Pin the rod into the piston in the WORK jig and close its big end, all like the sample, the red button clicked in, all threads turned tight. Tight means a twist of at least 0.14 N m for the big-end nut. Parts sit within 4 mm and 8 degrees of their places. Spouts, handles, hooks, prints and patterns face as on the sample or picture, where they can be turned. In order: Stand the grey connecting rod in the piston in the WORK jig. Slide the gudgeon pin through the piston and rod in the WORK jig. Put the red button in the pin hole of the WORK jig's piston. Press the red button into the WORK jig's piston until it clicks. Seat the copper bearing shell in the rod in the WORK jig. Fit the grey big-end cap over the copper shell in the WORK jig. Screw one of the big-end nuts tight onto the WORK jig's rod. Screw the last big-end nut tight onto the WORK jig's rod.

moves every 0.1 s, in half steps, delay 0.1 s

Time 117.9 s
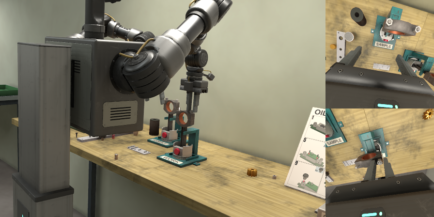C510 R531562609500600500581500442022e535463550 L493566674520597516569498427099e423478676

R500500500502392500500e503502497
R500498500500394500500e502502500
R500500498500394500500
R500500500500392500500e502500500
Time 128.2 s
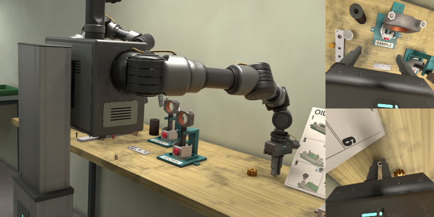C510 R611609572500600500418500443012e573516528 L490571671520597516569498427099e422482678

R454408521500466500500 L451574464e489556523
R442406526500462500500 L453570468e492558520
R436408532500462502500 L461560472
R428412535500462502500e484424504 L472546478
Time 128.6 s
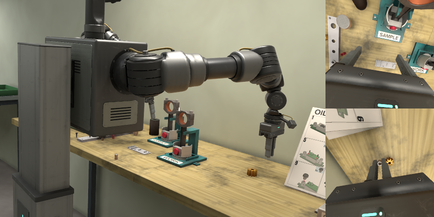C510 R601590576501600500433501425012e573502524 L480585664520597516569498427099e421492682

R424416536500462502500e475416516 L482530484
R420420537498462500500e470422519 L489514490
R419426540498464500500e468436522
R416430543500466500500e465438525
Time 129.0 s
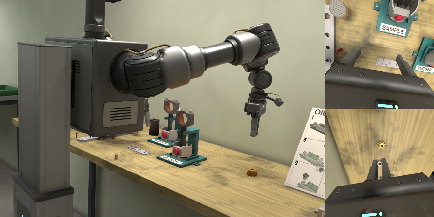C510 R586573584501600500456500410012e567486528 L477591661520597516569498427099e421495683

R414434545500466502500e457434529
R413440547500468502500
R409444548500468500500
R407450551500470500500
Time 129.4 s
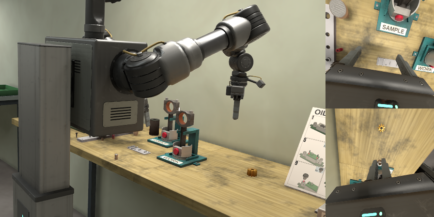C510 R568560593500600500478500402012e558474534 L477591661520597516569498427099e421495683

R405456551500470500500
R404464554500472500500
R400468556500472502500
R401476558500474502500e437480554
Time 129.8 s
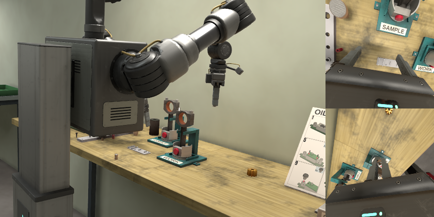C510 R548552604501600500499500400012e548469544 L477591661520597516569498427099e421495683

R401482558500474500500
R405496557500476500500
R410508554500478500500
R430526543500482502500
